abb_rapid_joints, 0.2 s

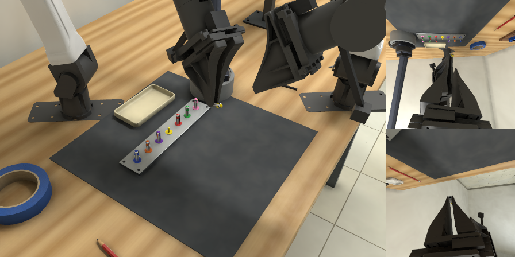R joints 75 -15 122 37 126 28, 219 -29 138, 69 30 -66, -52 84 -15, 7. L joints 33 -2 99 72 37 -94, 258 44 191, -33 -73 -59, 79 -56 25, 18. Camera 728 -98 530, -74 6 -67, 7 100 1
T_ROB_R: MoveAbsJ [75.0,-14.8,122.0,37.3,125.9,27.8], vmax, fine, tool0;
T_ROB_R: g_MoveTo 6.7;
T_ROB_L: MoveAbsJ [32.7,-2.0,98.6,72.4,37.3,-94.4], vmax, fine, tool0;
T_ROB_L: g_MoveTo 17.7;

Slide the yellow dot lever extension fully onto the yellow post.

T_ROB_R: MoveAbsJ [79.0,-18.3,125.8,29.8,127.0,17.1], vmax, fine, tool0;
T_ROB_R: g_MoveTo 0.0;
T_ROB_L: MoveAbsJ [37.4,-5.4,104.4,69.2,37.0,-94.8], vmax, fine, tool0;
